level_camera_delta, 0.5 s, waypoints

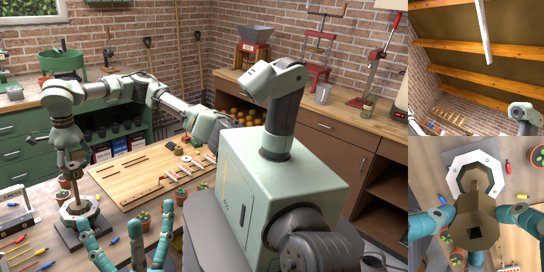R -387 543 759, 1 100 0, 4 0 100, 44, tips 0 -31 146, 25 15 146, -26 15 146. L -99 338 339, -20 -83 53, 29 -56 -77, 142, tips 0 82 147, 71 -41 147, -71 -41 147. Base. Camera 813, 2 48 88, 100 -5 0

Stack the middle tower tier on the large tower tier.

R498506496500501501485t500520492i476485488m523485488 L501500500500500500500 B500500500
